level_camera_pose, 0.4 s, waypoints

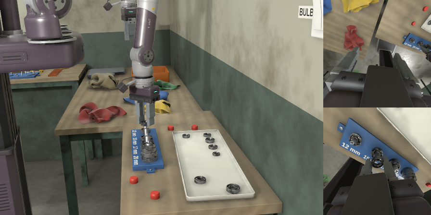R -68 385 1170, 0 100 0, 78 0 -63, 33. L -133 140 1511, 0 100 1, 27 0 -96, 94. Base. Camera 473, -1 28 96, 100 4 0
R483596542500600500578500437033 L467535628500600501527500404094 B500500500

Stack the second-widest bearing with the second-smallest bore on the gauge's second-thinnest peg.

R483600542500600500578500438022 L467535628500600500527500404094
